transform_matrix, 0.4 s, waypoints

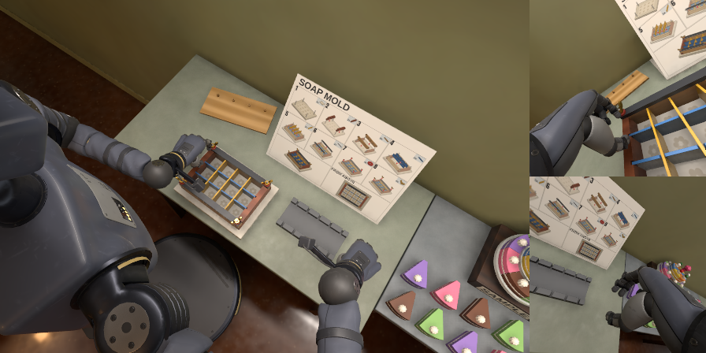R 440 -373 198, -1 0 -100, 100 -1 -1, 36, tips 15 21 125, 24 72 126, 6 72 126, -10 40 66, -21 39 59. L 374 133 89, 26 10 -96, -89 -35 -28, 21, tips 15 -21 124, 16 -71 125, 6 -44 74, -10 -40 66, -21 -39 60. Base. Camera 200 -334 1054, 25 28 -93, 75 -66 1
right matrix: 0.005 1.000 -0.008 0.440 1.000 -0.005 0.003 -0.373 0.002 -0.008 -1.000 0.198; gripper: 0.036; thumb: 0.015 0.021 0.125; index: 0.024 0.072 0.126; middle: 0.006 0.072 0.126; ring: -0.010 0.040 0.066; little: -0.021 0.039 0.059
left matrix: 0.366 -0.894 0.259 0.374 -0.931 -0.352 0.102 0.133 -0.001 -0.278 -0.961 0.089; gripper: 0.021; thumb: 0.015 -0.021 0.124; index: 0.016 -0.071 0.125; middle: 0.006 -0.044 0.074; ring: -0.010 -0.040 0.066; little: -0.021 -0.039 0.060
base: 0.000 0.000 0.000

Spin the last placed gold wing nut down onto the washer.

right matrix: 0.012 1.000 -0.005 0.440 1.000 -0.012 0.001 -0.372 0.001 -0.005 -1.000 0.198; gripper: 0.035
left matrix: 0.376 -0.892 0.251 0.399 -0.926 -0.362 0.104 0.149 -0.002 -0.272 -0.962 0.088; gripper: 0.020; index: 0.015 -0.070 0.125; ring: -0.010 -0.040 0.065
base: 0.000 0.000 0.001
